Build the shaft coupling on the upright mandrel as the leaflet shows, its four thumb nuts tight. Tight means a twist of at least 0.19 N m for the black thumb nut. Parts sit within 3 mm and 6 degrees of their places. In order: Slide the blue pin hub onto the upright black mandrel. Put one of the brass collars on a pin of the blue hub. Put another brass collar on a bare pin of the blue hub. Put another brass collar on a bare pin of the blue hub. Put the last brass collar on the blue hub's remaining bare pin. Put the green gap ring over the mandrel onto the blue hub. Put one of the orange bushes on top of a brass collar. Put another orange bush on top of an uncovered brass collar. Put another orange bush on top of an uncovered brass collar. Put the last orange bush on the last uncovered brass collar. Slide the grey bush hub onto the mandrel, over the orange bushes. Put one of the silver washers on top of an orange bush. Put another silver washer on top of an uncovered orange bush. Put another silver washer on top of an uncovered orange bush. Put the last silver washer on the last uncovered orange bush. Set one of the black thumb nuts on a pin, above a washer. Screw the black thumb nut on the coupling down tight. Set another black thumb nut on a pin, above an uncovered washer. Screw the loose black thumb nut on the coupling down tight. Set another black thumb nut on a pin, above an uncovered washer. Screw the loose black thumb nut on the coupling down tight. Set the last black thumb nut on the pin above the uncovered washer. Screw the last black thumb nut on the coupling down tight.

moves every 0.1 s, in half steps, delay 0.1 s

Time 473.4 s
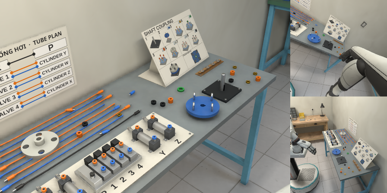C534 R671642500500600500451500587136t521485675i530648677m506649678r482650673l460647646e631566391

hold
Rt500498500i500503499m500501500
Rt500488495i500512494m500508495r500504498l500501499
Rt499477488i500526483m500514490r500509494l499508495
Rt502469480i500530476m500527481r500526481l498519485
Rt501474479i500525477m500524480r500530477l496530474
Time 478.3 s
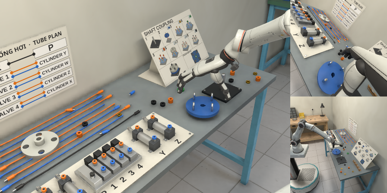C534 R559694536500600500406500533136t522462662i530670662m505671663r482672658l460667630e621580444

R504528501
R504544501
R502556501
R503552499
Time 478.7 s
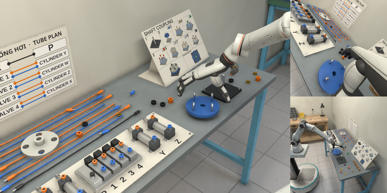C534 R559700536500600500406500533136t522462662i530670662m505671663r482672658l460667630e620582446

R503542499
R501528498
R501520498
R501508498
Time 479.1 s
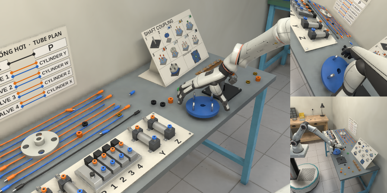C534 R559710536500600500406500533136t522462662i530670662m505671663r482672658l460667630e619586451

hold
hold
hold
Rt500506503i500494505m500494505r500494505l501496504
Rt500512507i500488509m500488509r500488509l501491508
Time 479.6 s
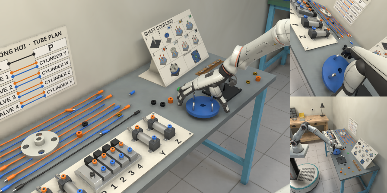C534 R559711536500600500406500533136t522462662i530670662m505671663r482672658l460667630e618586451

Rt500512507i500487509m500487509r500488509l500490509
Ri500487508m500487508r500488508l500488509
Ri500488507m500488506r500488507l500489508
Rt500502501i500489506m500488505r500488505l500489507
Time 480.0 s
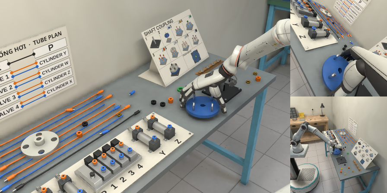C534 R559711536500600500406500533136t521475670i530655673m506655675r482657669l460654641e618586451

Rt500505502i500500499m500489502r500488503l500490506
Rt500510505m500502499r500489501l500491505
Rt500511506i500503498m500505499r500488500
Rt500507503r500490500
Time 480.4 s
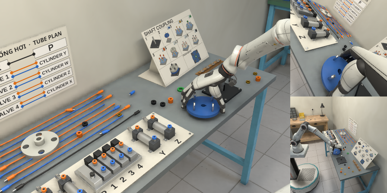C534 R559711536500600500406500533136t521480672i530653674m506647677r482643673l460643648e618586451

Rt500509501i500494502m500492501r500504500l500503499
Rt500523504i500487504m500486502
Rt500534506i499482505m500485502
Rr501497501
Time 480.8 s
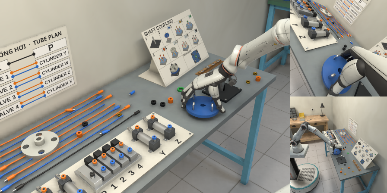C534 R559711536501600500406501533136t522480671i530653674m505650677r482645672l460642649e618586451

Rt500531507m501484502r501493501
Rm501483502r501492501
hold
Rr500495501
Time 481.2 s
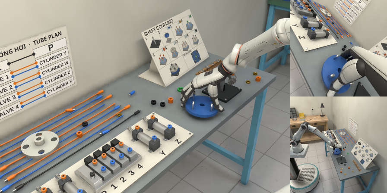C534 R559710537501600500406501533136t522485671i530654674m505651677r482644673l460642649e618586451

Rr500498501
R506502496t499528502
R505488498i499484504r501497501
R504468500499504502500t500526503r501494501
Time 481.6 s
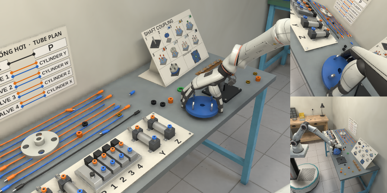C534 R559710536501600500405501533136t522488675i530652674m505649678r481644673l460642649e618586451

R504442501501508503500
R510416512502514501500
R523400525500520500500
R537404544499524502500t496526503m501484501
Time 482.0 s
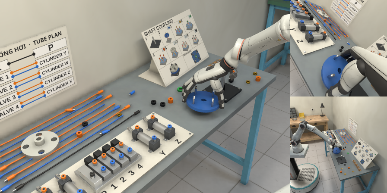C534 R561699538501600500409501540136t524487675i530652674m505649678r482643673l460642649e621581444

R552424562502528501500
R562444574500530500500
R563448577500530500500
R565448577502530501500t495526503i500483505
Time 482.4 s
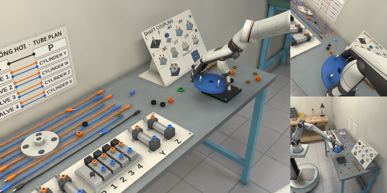C534 R572684552500600499419500559136t524487675i530652674m505649678r482643673l460642649e625580445

R563446577502530501500
R559462571503526499500
R554488567503524499500
R541514549503518499500
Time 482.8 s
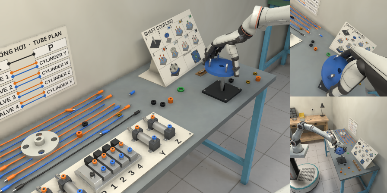C534 R584676567499600499432500573136t522487675i531652674m505649678r482643673l460642649e628583449

R520530522503510499500
R503526503
hold
R499494497
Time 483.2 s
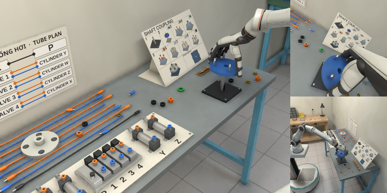C534 R590683574499600499439500580136t522487675i531652675m506649678r482643673l460642649e628586453

hold
hold
hold
hold
R501492498502502501500
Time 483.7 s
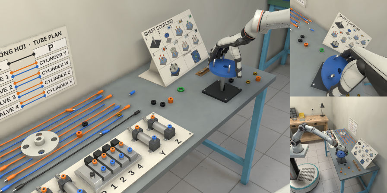C534 R590683574499600500439500579136t522487675i531652675m506649678r482643673l460642649e628586453

R499494502499502497500
R494498511494502493500
R493500512494504493500
hold
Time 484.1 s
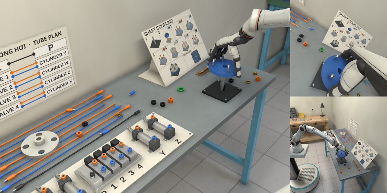C534 R589684575502600497441504580136t522487675i531652675m506649678r482643673l460642649e627587455

hold
hold
hold
Rt498525503i498483504m501484501
hold
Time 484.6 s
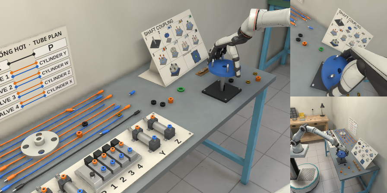C534 R589684576503600496442505581136t522487675i531652675m506649678r482643673l460642649e627588456

R499492497
hold
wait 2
R501494498
R501498498
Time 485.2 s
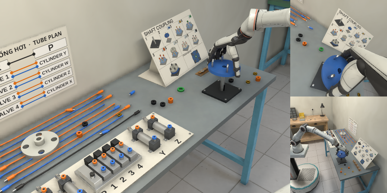C534 R589684576503600496441505581136t522487675i530652674m506649678r482643673l460642649e627588456

R501504496
R501504496
R501504498
R501504498500498500500
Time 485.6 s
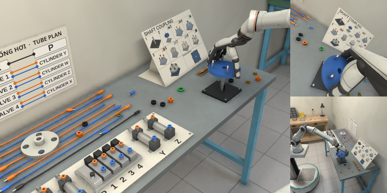C534 R589686575503600496442505581136t522487675i530652674m506649678r482643673l460642649e627589456

R501504498
R501502498500500500500
R501504498
R501504498
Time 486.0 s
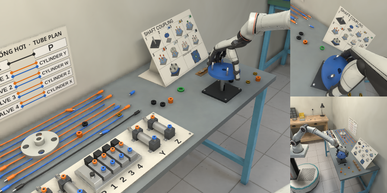C534 R589688576503600496441505581136t522487675i530652674m506649678r482643673l460642649e626590458

R501504498500500500500
R501504498
R501504498
R501502498
